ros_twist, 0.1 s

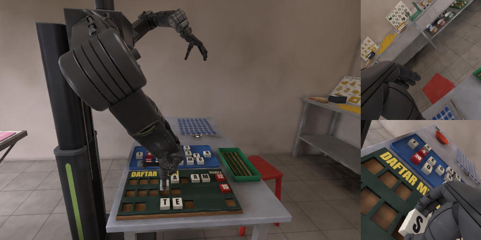R 258 -237 60, 0 0 -100, 2 100 0, 31, tips 13 15 104, 20 59 105, 5 58 105, -9 35 47, -18 35 42. L 429 201 470, 0 0 -100, -100 0 0, 81, tips 13 10 103, 18 -89 104, 3 -90 105, -11 -90 102, -24 -88 86. Base. Camera 241 -796 482, 11 94 -32, 99 -11 3

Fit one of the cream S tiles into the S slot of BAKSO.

right_twist: {linear: {x: 0.009, y: 0.006, z: -0.058}, angular: {x: 0.00, y: 0.00, z: 0.05}}
right_gripper: {position: 0.016}
right_thumb: {thumb_x: 0.000, thumb_y: 0.000, thumb_z: 0.000}
right_index: {index_x: 0.000, index_y: 0.000, index_z: 0.000}
right_middle: {middle_x: 0.000, middle_y: 0.000, middle_z: 0.000}
right_ring: {ring_x: 0.000, ring_y: 0.000, ring_z: 0.000}
right_little: {little_x: 0.000, little_y: 0.000, little_z: 0.000}
left_twist: {linear: {x: 0.000, y: 0.000, z: 0.000}, angular: {x: 0.00, y: 0.00, z: 0.00}}
left_gripper: {position: 0.081}
left_thumb: {thumb_x: 0.000, thumb_y: 0.000, thumb_z: 0.000}
left_index: {index_x: 0.000, index_y: 0.000, index_z: 0.000}
left_middle: {middle_x: 0.000, middle_y: 0.000, middle_z: 0.000}
left_ring: {ring_x: 0.000, ring_y: 0.000, ring_z: 0.000}
left_little: {little_x: 0.000, little_y: 0.000, little_z: 0.000}
cmd_vel: {linear: {x: 0.000, y: 0.000}, angular: {z: 0.00}}
